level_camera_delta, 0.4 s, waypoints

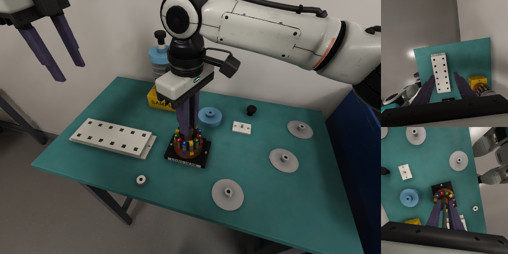R -6 346 306, 1 100 0, -63 0 -78, 21. L -302 236 401, 0 100 0, 27 0 96, 60. Base. Head 5 49. Camera 463, 0 75 66, 100 0 0

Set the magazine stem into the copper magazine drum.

R500512500500500500479 L500501500499500500500 B500500500
